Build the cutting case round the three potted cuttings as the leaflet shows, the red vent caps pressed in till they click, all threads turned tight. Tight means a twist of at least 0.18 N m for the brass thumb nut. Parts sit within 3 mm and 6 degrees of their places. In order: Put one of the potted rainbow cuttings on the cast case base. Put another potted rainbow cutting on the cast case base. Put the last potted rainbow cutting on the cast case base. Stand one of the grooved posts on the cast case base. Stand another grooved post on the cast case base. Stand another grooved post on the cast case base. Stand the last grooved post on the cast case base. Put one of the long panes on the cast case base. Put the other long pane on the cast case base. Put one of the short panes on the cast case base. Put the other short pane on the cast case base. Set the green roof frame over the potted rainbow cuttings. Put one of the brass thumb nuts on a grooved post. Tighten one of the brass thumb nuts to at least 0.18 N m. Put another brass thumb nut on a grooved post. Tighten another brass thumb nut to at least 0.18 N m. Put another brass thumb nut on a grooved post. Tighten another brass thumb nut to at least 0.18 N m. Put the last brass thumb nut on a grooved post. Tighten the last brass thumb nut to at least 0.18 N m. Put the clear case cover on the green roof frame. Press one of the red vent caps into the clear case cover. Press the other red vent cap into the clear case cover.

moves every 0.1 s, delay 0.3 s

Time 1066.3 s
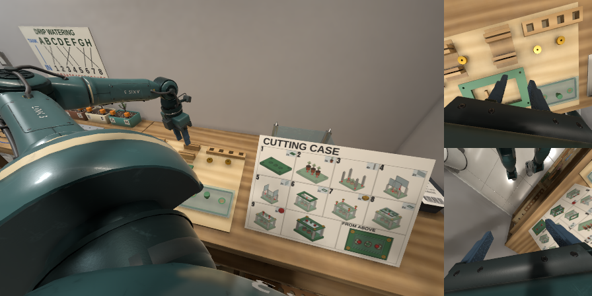C539 R577544250500600500440500580110e603502180 L458602383515599507566496425043e405531322 E553538

L471517466500533494500e486504472
L470518466499532495500e488507475
L470520466498532495500e490510479
L471521468498531495500
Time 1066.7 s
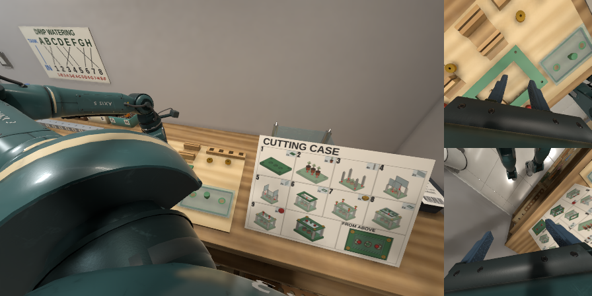C539 R578544250500600500440500580110e603502180 L446610369525597500525494403043e398529308 E553538

L478520475498524496500
L486517484499516497500
L493510492499508499500
hold
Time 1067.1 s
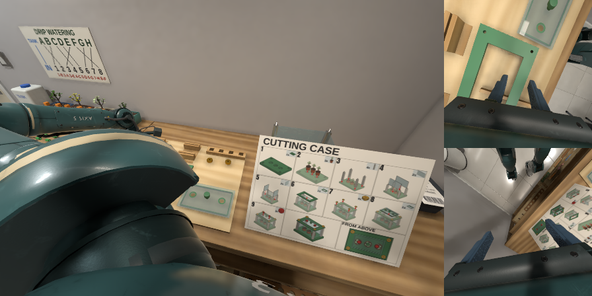C539 R577544250500600500440500580110e603502180 L435618357529595487484492402043e395533301 E553538

hold
hold
L501507502
L501515502501500500500
